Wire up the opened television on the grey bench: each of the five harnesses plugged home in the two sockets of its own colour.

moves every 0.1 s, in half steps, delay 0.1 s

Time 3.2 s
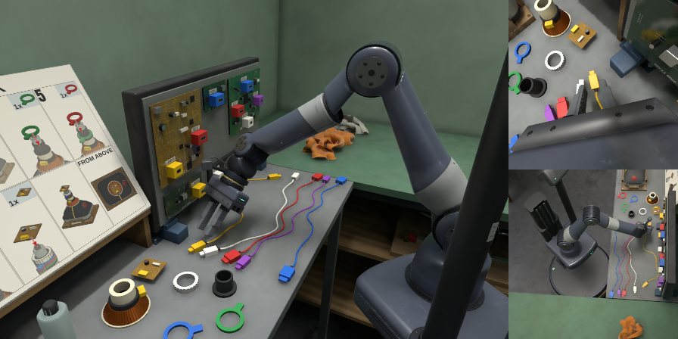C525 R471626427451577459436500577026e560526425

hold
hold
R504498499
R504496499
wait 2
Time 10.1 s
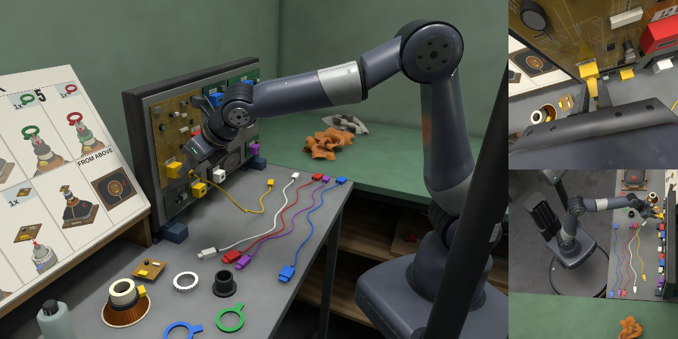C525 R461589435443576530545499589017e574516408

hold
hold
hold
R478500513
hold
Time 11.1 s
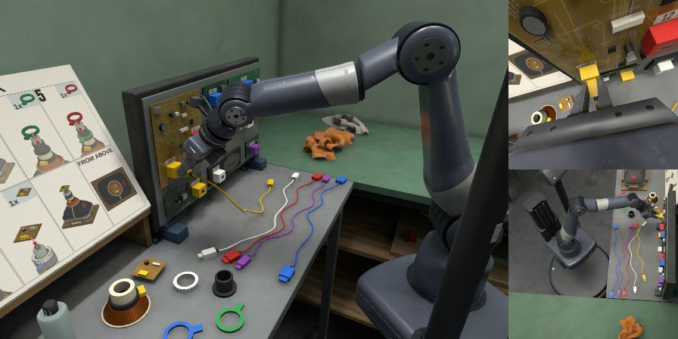C525 R460589435443577529545499589017e572517408

R505498498
R504498499502498501500
R504498499
hold
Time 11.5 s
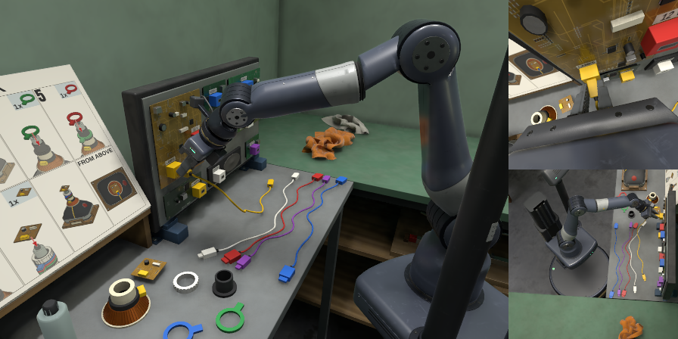C525 R460589435443576530545499589017e573516408

R504498499500500500512
hold
hold
hold
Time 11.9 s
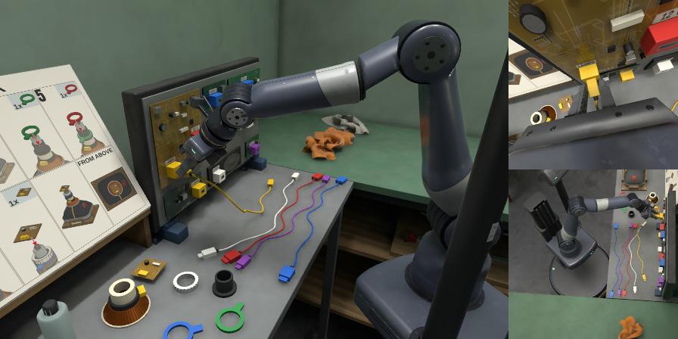C525 R460589435443577530546499589024e574516408

R505494498
R518472492
R532452488
R542462502500510500500
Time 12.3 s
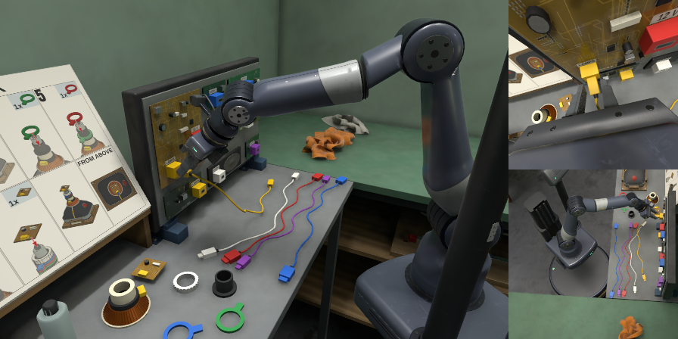C525 R461586434443576530545499589029e576515407

R545484523500520500500
R549502541500528500500
R554508551500534500500
R556518557498536499500
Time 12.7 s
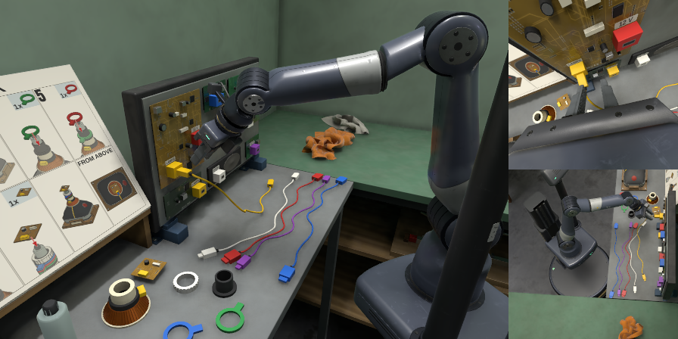C525 R469581437446576535554499584029e583513407

R554528562499536502500
R552538568500536500500
R549544571500536500500
R547548575500536500500
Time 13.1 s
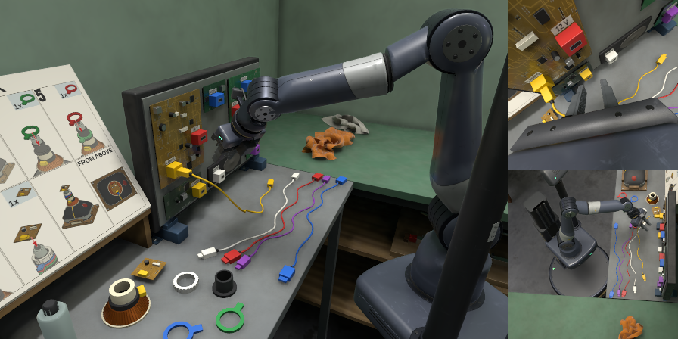C525 R482588452459576550577500564029e585512408

R549552575500536500503
R549554575500536500500
R547552575500536500500
R547554577500536500500
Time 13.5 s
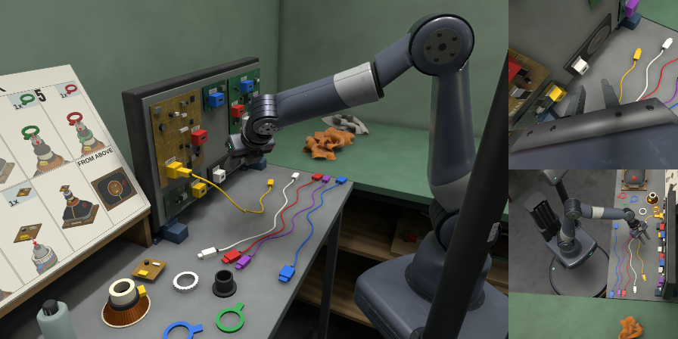C525 R492599468473577559591500541032e580514412

R547554575500534500500
R547556575500536500500
R548554573500536500500
R549554571500536500500
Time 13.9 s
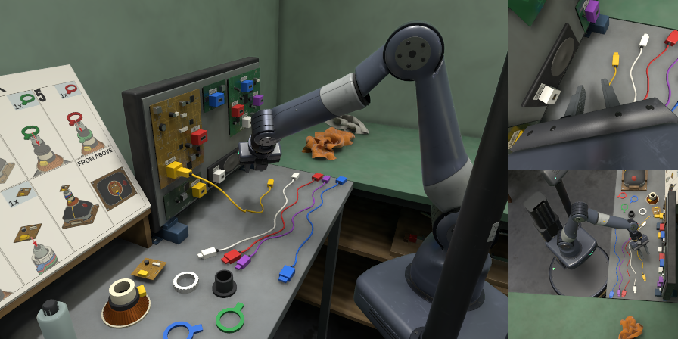C525 R502611484490577563599500516032e573518419

R546552568500534500500
R539546557500528500500
R531534543501522503500
R521518525502514501500
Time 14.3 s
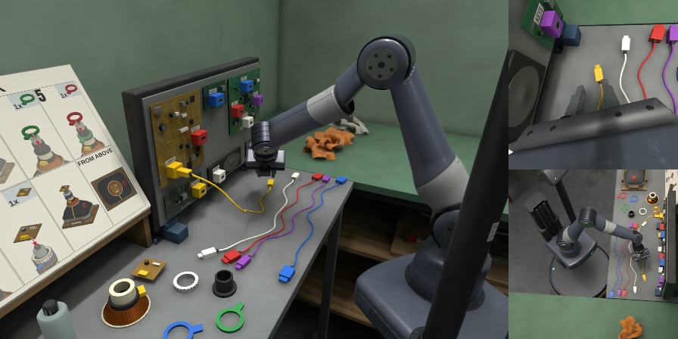C525 R512623499506577564600500491032e566524429

hold
R503498499500500500500
hold
R502502501
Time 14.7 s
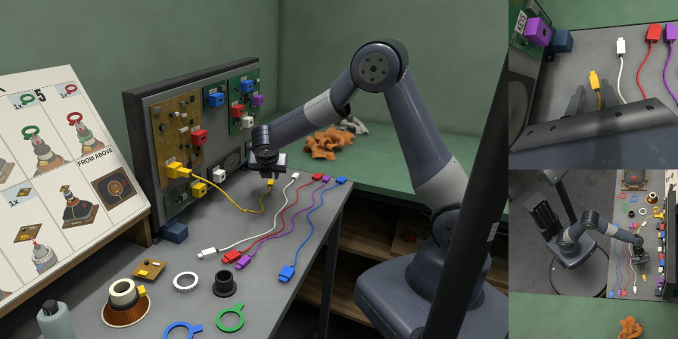C525 R514625502510577564599500485032e564526431

R504516512
R507532522
R506536524
R504528518
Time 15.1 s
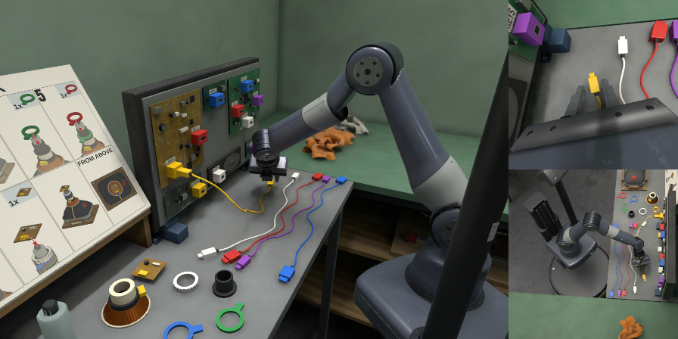C525 R515629504510577563599500485032e563527433

R504518512
R504512508
hold
hold
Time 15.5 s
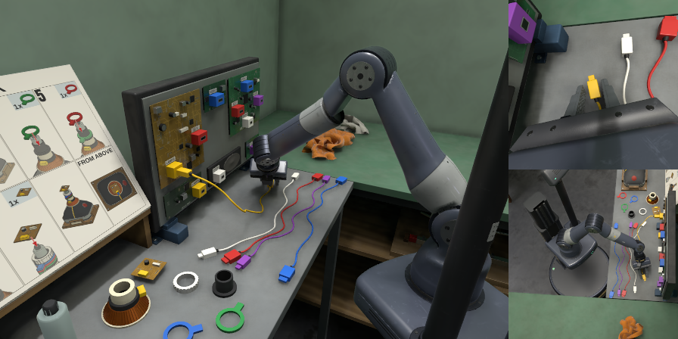C525 R515634508510577563599500485032e561530436

R503498499500500500468
hold
hold
hold
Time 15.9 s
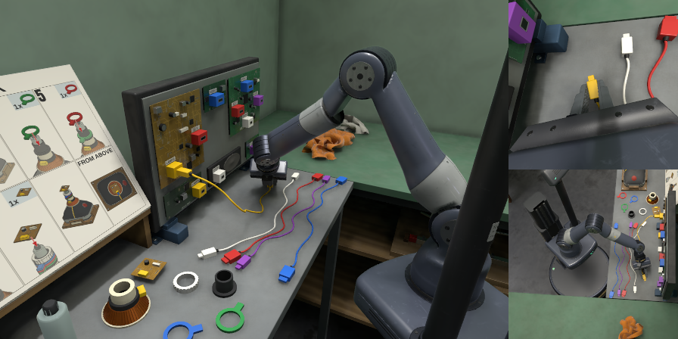C525 R515634508510577563599500485018e560530436

hold
hold
R494476487500490500500
R486456474500478500500
R483452470500470500500
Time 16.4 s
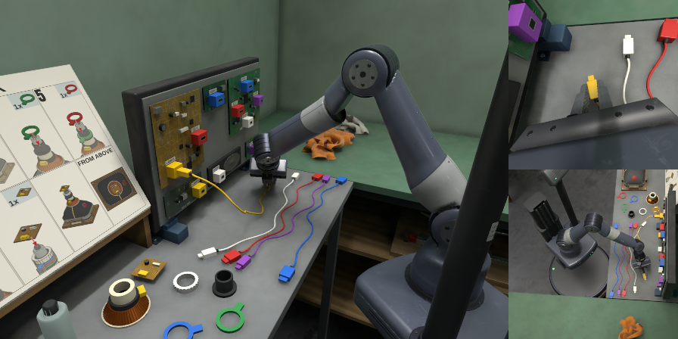C525 R514631506507577564599500490018e561529435

R484460473500468500500
R486472480500466500500
R489482483500464500500
R488490481500464500500
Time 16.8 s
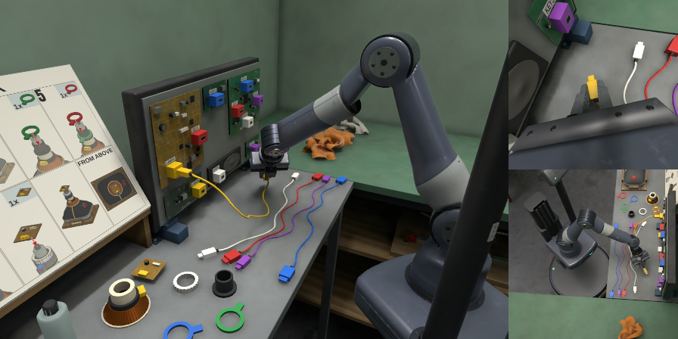C525 R510624501493577564599500511018e568523429

R482492472499464502500
R475492459500464500500
R467490445500464500500
R459488432500466500500
